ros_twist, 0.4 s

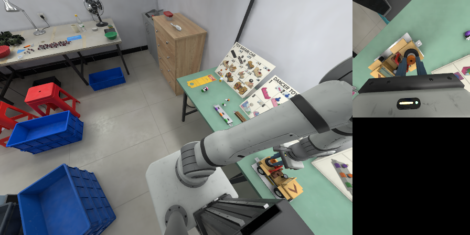R -90 -419 114, 0 -1 -100, 85 -53 0, 24. Base. Camera -12 120 757, 51 -24 -83, -42 -91 0

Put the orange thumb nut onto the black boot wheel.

twist: {linear: {x: 0.001, y: -0.002, z: -0.021}, angular: {x: 0.00, y: 0.00, z: 0.00}}
gripper: {position: 0.000}
cmd_vel: {linear: {x: 0.000, y: 0.000}, angular: {z: 0.000}}
